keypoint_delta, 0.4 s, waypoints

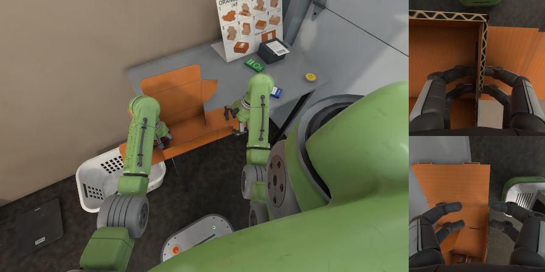R 128 683 460, -22 97 5, 42 14 -90, 46, tips 19 -31 130, 18 31 130, -18 31 130, -18 -31 130. L -191 706 380, -2 100 5, -91 0 -42, 0, tips 19 9 129, 18 -5 129, -18 -7 129, -18 8 129. Base. Camera 1516, 0 86 51, 100 0 0

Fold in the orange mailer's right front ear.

R452500526496502495499498486t500500501i500500500m500500500r500500501 L499510499501500496501500496t500491494i500514491m500517491r500483490 B500500500
